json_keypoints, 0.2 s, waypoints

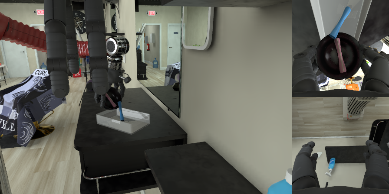R 396 -305 280, 0 0 -100, 0 100 0, 126, tips 18 -74 147, 18 74 147, -18 74 147, -18 -74 147. L 454 297 67, -19 21 -96, -74 -67 0, 94, tips 19 57 147, 18 -54 147, -18 -47 147, -18 48 147. Camera 411 -579 318, 22 94 -27, 97 -24 -2
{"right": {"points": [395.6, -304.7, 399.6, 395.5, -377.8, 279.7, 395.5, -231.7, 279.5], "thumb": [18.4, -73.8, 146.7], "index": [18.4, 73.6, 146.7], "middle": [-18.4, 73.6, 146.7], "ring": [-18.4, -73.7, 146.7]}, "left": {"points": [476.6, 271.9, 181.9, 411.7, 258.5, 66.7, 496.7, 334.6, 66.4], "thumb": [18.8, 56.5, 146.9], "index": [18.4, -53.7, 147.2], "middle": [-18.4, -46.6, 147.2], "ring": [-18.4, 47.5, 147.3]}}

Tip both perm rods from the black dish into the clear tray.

{"right": {"points": [395.5, -304.8, 399.9, 395.4, -377.9, 279.9, 395.5, -231.8, 279.9]}, "left": {"points": [484.9, 262.0, 176.8, 413.4, 266.2, 68.4, 486.7, 333.5, 68.3], "thumb": [18.4, 47.2, 148.2], "index": [18.4, -40.8, 147.6], "middle": [-18.4, -37.7, 147.2], "ring": [-18.4, 38.5, 147.2]}}
